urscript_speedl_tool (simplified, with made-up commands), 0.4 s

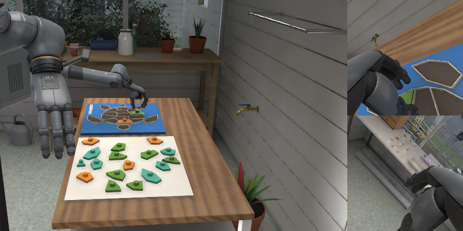R -220 330 722, 0 100 0, 36 0 -93, 96, tips 17 -13 122, 29 106 123, 6 107 125, -18 107 121. L -160 675 1945, 2 100 2, -86 3 -51, 38, tips 16 -19 124, 26 -74 125, 6 -74 125, -13 -40 66. Base. Camera 1560, 2 35 94, 100 -4 0

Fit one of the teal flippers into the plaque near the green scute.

right: speedl(in_tool([0.000, 0.000, 0.000, 0.00, 0.00, 0.00]), a=5)
right: rq_move(0)
right: set_thumb([0.000, 0.000, 0.000])
right: set_index([0.000, 0.000, 0.000])
right: set_middle([0.000, 0.000, 0.000])
right: set_ring([0.000, 0.000, 0.000])
left: speedl(in_tool([0.228, 0.062, -0.006, -0.01, 0.00, -0.27]), a=5)
left: rq_move(154)
left: set_thumb([0.000, 0.000, 0.000])
left: set_index([0.000, 0.000, 0.000])
left: set_middle([0.000, 0.000, 0.000])
left: set_ring([0.000, 0.000, 0.000])
set_base([0.000, 0.000, 0.000])
